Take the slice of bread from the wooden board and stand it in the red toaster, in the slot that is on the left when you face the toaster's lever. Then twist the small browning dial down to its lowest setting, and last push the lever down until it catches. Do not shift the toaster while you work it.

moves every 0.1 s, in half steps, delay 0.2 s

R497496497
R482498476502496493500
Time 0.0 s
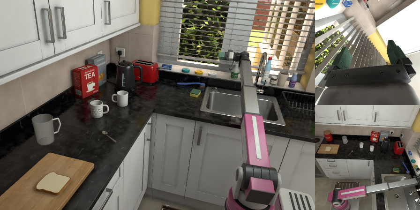C527 R632632754407510534465457417094e673633713

R458500441506490482500
R432502408511482472500
R418504386513478466500
R413504377514476464500
R412506375514474467500
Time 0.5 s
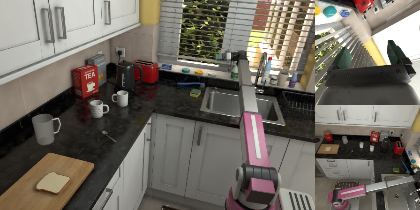C527 R622633740406522526467467411094e666629706

R413504377517472470500
R413506377518472472500
R414506374518470474500
R415506375517470477500
R413506377517468480500
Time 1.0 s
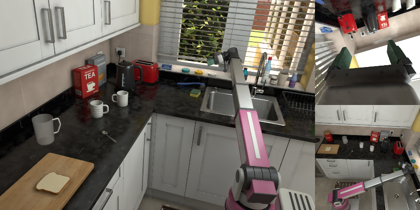C527 R599635707412547510483489402094e643621682

R413506377519468482500
R413508377520468486500
R413506377519468489500
R413508377519466492500
R415508378518466493500
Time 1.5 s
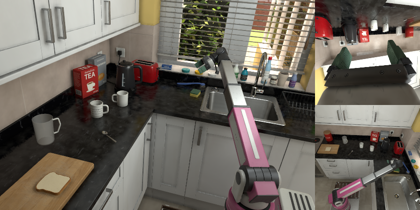C527 R575638675421561494512507401094e618618657

R415508378517466496500
R413510379517466499500
R412510378517466501500
R413510377517466504500
R413510377517466504500
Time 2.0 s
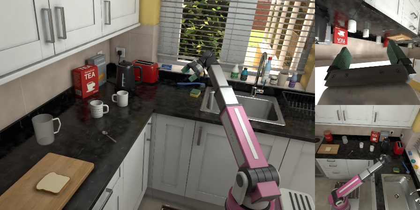C527 R552641642428566481543522412094e595619632

R412510378515466505500
R413512379515464508500
R413512379515464508500
R413512379515466508500
R413514379515466508500
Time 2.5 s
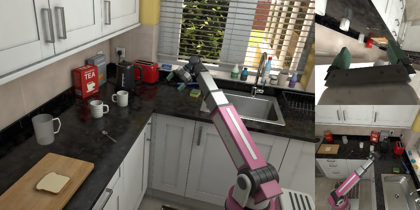C527 R529645610433567469566537435094e573623607

R413516379513466510500
R412514381512466511500
R412514381512466511500
R413516379513466512500
R413518379513466512500
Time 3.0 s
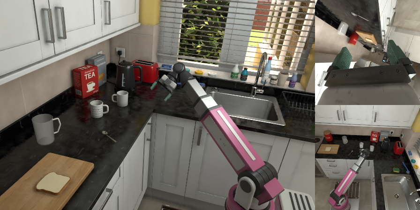C527 R505649578439567458579549464094e551628583

R412518381512466511500
R412518381510466512500
R413518382512466514500
R413520382512464514500
R413520382509466513500
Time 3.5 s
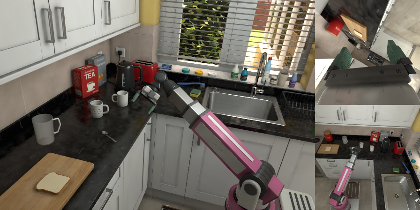C527 R482655545447567448580560497094e528632560

R412522381509466513500
R412522384509466513500
R412522384509466513500
R412524384507466515500
R413524382507466515500
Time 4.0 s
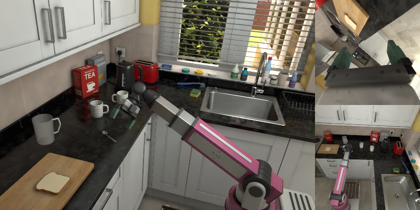C527 R460661513458568439568568528094e503637536

R413524382506466516500
R413526382506466516500
R412526384506466516500
R412526384506466516500
R412528384504466517500
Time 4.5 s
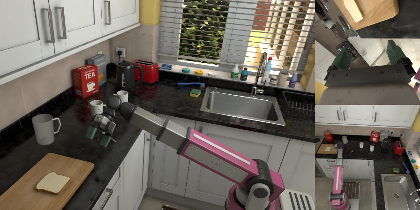C527 R437669482469567433545573552094e478643512

R420526397504470515500
R434520417503474513500
R456512448502484509500
R479504478500494503500
hold
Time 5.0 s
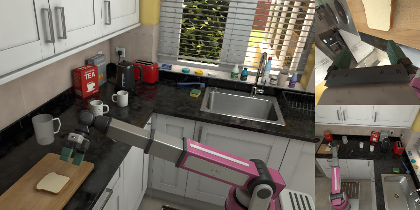C527 R417675455480567429519574564094e453649490

hold
hold
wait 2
R498496504
hold
hold
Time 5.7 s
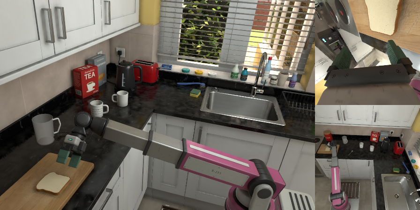C527 R416676454480567429518574564094e450649487

R497498497
R481502477
R464508455
R450512435
R444514425
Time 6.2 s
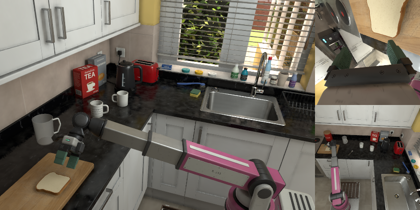C527 R413676450480567429518574564094e448649486

R440514420
R441516421
R449526433498500501500
R460534447
R477536470
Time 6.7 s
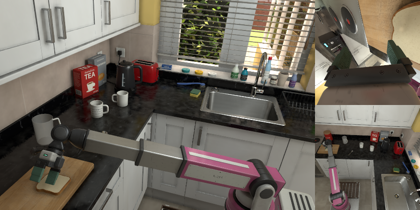C527 R398681430480567429518574565094e433653468

R492534494
R507520523
R513504546
R517498567
R522498578
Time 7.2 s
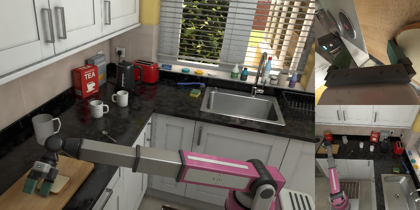C527 R395689428480567428518575564094e428661463

R523498586
R523498586
R523498586
R523498586
R523498586
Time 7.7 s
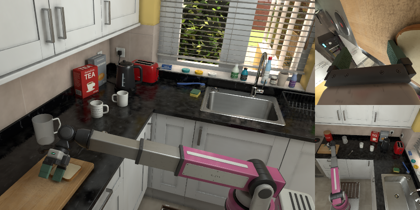C527 R401689449480566428518575564094e434661481

R521494580
R513476552495508504500
R502458524491518508500
R506460526486524512500
R515470542485528513500
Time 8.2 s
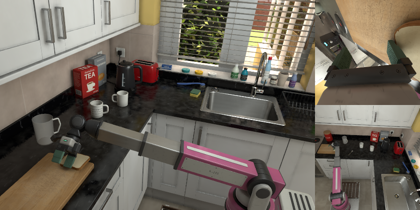C527 R406686467475564427519577561094e441660499

R522482557483530514500
R525488563480530514500
R525492563480530514500
R523492564483530514500
R525492563483530514500
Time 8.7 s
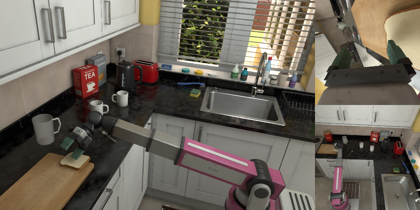C527 R410680480449548429523587543094e457660509

R526492565482530513500
R526494565482530513500
R523502561483530514500
R517526551485528513500
R513548536486524512500
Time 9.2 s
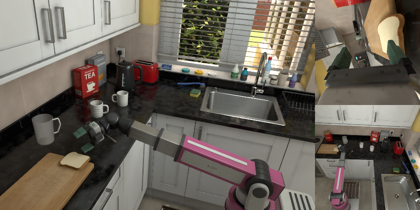C527 R418678497426530440520595522094e475667519

R507552523489518509500
R504542515492514506500
R501524507
hold
hold
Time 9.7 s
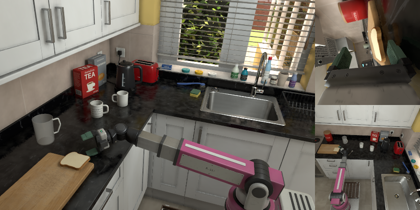C527 R420689504414517452515599509094e485683521

hold
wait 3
R500500497
hold
hold
hold
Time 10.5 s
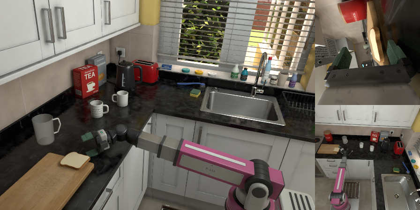C527 R420690504414517452515599509094e486684521

R495502497499504498500
R489504491499508498500
R480506483499508498500
R472504482500506500500
R467502483500504500500
R464500483
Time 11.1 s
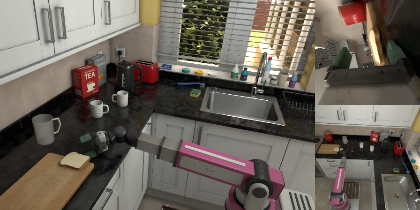C527 R418691502412518456516598508094e485685517

R467498483
R474498488
R485500495
hold
R500498500498500501460
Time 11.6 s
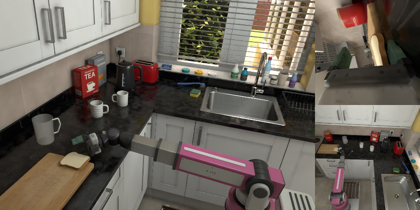C527 R410691498411518457516598507094e477685514

R500498500498500501460
R500500500500500500460
R498498501500500500460
R498498501500500500464
hold
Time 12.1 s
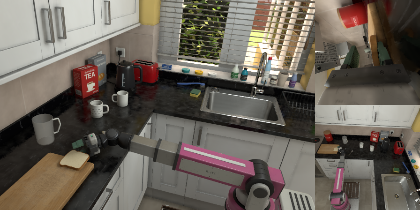C527 R409691498411517457516598507049e477685513

hold
hold
R501498502500500500497
R500496500500500500496
R500494500
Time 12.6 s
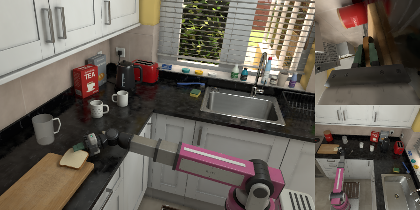C527 R409691498411517457516598507014e476685513

R500494500
R500492500
R500486500503500500500
R500472503510500497500
R500456503519500494500
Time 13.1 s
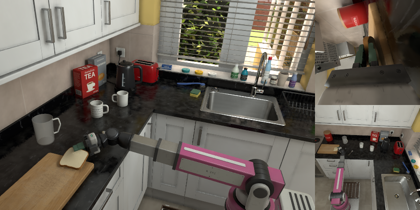C527 R409690498411518457516598507010e477684513

R500440503528500492500
R502430506533498490500
R504428517539498488500
R507434530544498487500
R513448544546498487500
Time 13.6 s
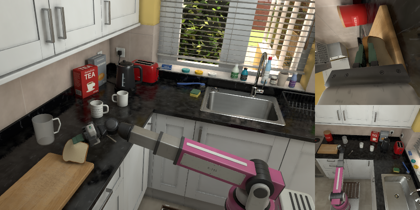C527 R410678498413531461522594527010e476667512

R518460555546498487500
R519464563546498487500
R519466565546500487500
R518466564548500485500
R518464564548498485500
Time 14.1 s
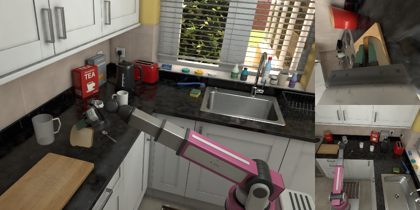C527 R414665511419555478532571563010e476645516

R518464564546498487500
R520462564546498487500
R520462564548498485500
R518462564546500487500
R514468554538500489500
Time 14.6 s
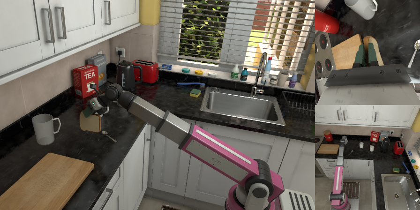C527 R419655528428569505537533587010e476631520

R511476541529500491497
R507486523517500496500
hold
R500498500502500499500
hold
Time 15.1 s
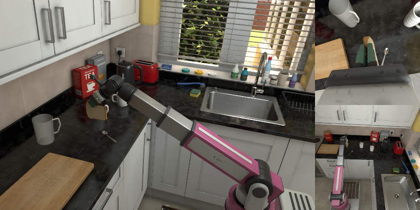C527 R423648540435571526538501592006e476624521

hold
R500498500500500500496
hold
hold
hold
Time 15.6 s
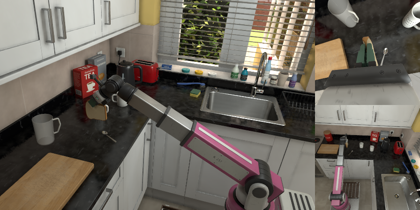C527 R423648540435571527538500592003e476624521

hold
R500498500500500500509
hold
R498498501500500500509
hold
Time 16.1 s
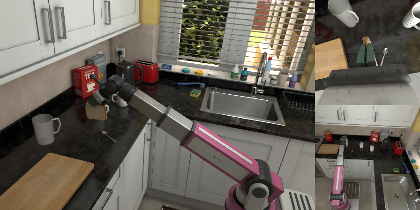C527 R423648540435571527538500592004e476624521

hold
hold
hold
hold
R510492531
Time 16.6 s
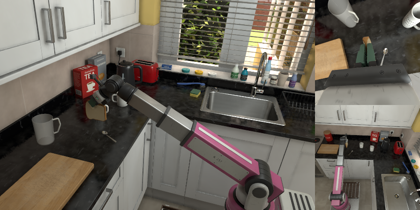C527 R423648540435571527538500592004e476624521

R522486563
R530482588
R533480598
R537480602
R540480603
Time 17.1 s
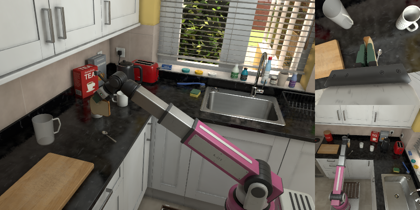C527 R427646551435571527538500592004e480622531

R541482601
R541482601
R544484601
R546484600
R546484597
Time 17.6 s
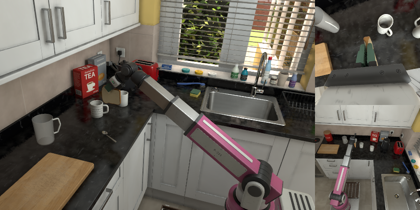C527 R438641579435571527538500593004e489617555

R546486597
R547488599
R547488599500500500500
R547488599
R549488598
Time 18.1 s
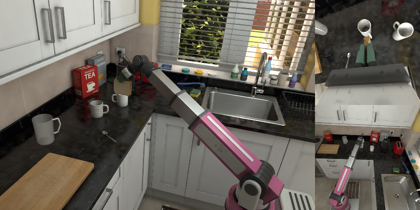C527 R451638605435571527538500592004e500614579

R549490598
R547490599
R547490599
R547492599
R546492597
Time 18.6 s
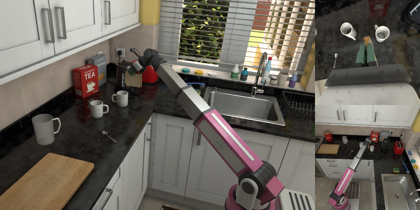C527 R465635632435571526538501593004e512611603

R545492599
R546494600
R543494600
R541494601
R540494600
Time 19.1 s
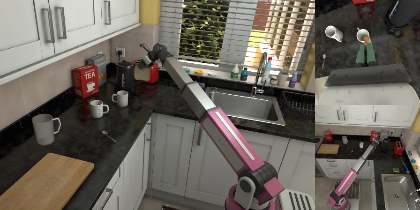C527 R478634659435571526538501593004e523609628

R539494601
R537496602
R533496603
R531496605
R528496604
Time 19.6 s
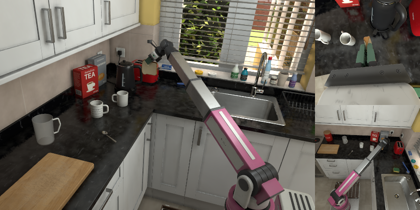C527 R489633687435571526538500593004e532608654

R524498606
R520498607
R517498606
R513498607
R505498608
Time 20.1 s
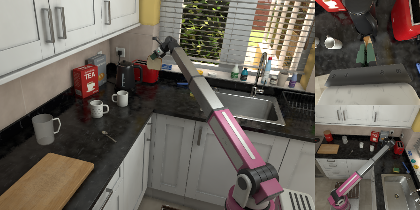C527 R497633715435571526538501593004e538607681

R500498608
R493498606
R485500602
R482500599
R478498592
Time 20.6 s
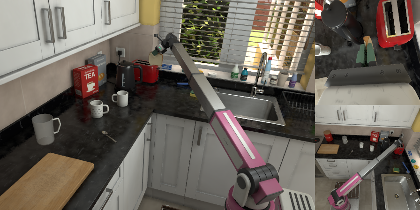C527 R499633745435571526538501593004e539607710

R475498582
R476500565
R482500550
R489496525
R495496507
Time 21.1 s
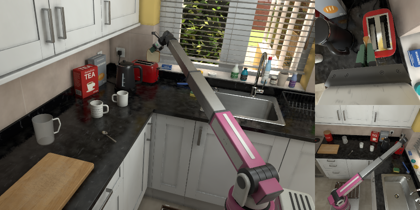C527 R493634769435571526538501592004e534607734

hold
hold
hold
hold
R499494496
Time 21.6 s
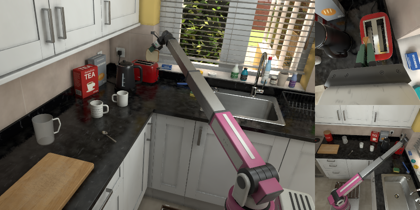C527 R492635773435571527538500592004e532607737

hold
hold
hold
hold
hold
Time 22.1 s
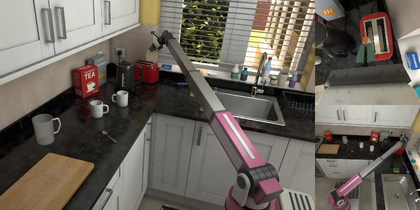C527 R492634772435571527538500592004e532606737

hold
hold
R483498504499502498500
R464502513499504498500
R447506518502506499500
